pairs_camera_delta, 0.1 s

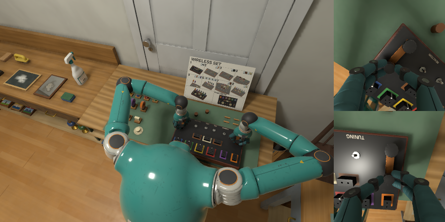R 405 173 1076, 8 57 82, 97 14 -19, 15, tips 0 -19 145, 12 12 146, -12 13 146. L 91 89 1164, 8 57 82, 96 -26 9, 15, tips 0 18 145, 12 -13 146, -12 -14 146. Base. Camera 1118, -8 -56 -82

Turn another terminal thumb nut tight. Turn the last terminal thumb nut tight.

R: position x=+0 y=+1 z=+0 rotation rx=+2.2 ry=+14.9 rz=+21.8 grip=-15 thumb thumb_x=+0 thumb_y=+20 thumb_z=-9 index index_x=+0 index_y=-16 index_z=-7 middle middle_x=+0 middle_y=-17 middle_z=-7 | L: position x=+0 y=+0 z=-1 rotation rx=+2.2 ry=+14.9 rz=+21.8 grip=-15 thumb thumb_x=+0 thumb_y=-30 thumb_z=-16 index index_x=+0 index_y=+22 index_z=-11 middle middle_x=+0 middle_y=+23 middle_z=-11 | base forward=+0 left=+0 turn_left=+0.0
